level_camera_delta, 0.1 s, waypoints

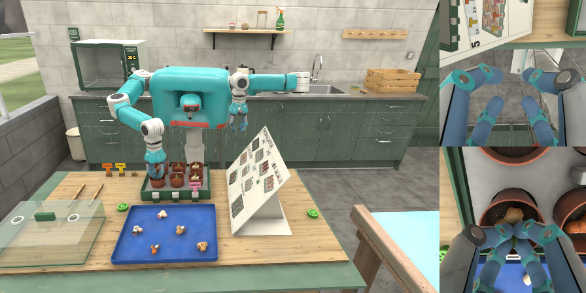R -253 591 908, 0 100 -1, 74 -1 -67, 5, tips 0 -8 123, 10 0 123, 0 10 123, -8 0 123. L 90 446 1089, 0 100 0, -69 0 -73, 30, tips 0 22 123, 22 0 123, 0 -22 123, -22 0 124. Base. Camera 692, 1 45 90, 100 -2 0

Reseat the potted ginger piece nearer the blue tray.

R500499499500499501495t500501499i499500499m500499499r501500499 L500499500500499500501t500501500i500500500m500500500r500500500 B500500500
